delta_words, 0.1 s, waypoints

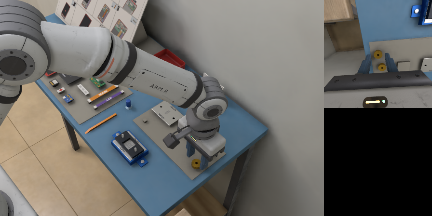R 89 751 474, -1 100 0, -64 0 77, 37. Camera 792, 0 76 65, 100 0 0

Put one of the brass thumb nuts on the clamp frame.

R right 1 down 4 tipaway 0
